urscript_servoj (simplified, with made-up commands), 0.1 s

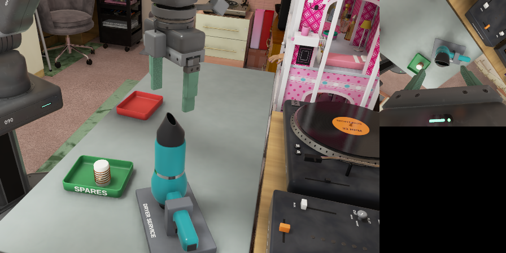R joints -1 57 24 0 99 109, 775 -68 1089, 0 0 -100, 95 -31 -1, 89. Torso joints 456. Camera 1101 -506 1356, -46 72 -52, 82 57 5
servoj([-0.0173, 0.9947, 0.4118, -0.0074, 1.7258, 1.9024])
rq_move(49)
set_torso([0.456])

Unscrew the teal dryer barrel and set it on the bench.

servoj([-0.0174, 0.9934, 0.4132, -0.0077, 1.7251, 1.9020])
